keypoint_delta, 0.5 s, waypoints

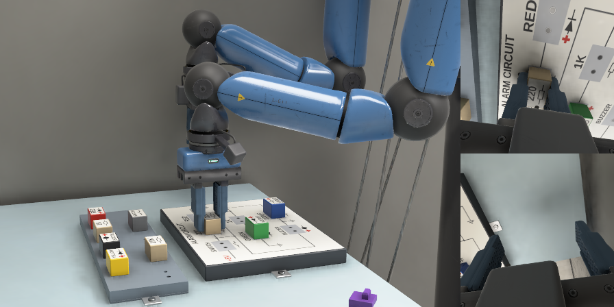R -64 278 1349, -4 100 -1, -22 0 97, 94. L -36 356 1091, 0 100 0, 95 0 31, 25. Camera 1197, 0 22 98, 100 0 0

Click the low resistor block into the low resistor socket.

R500500500 L500498501514500504486501495
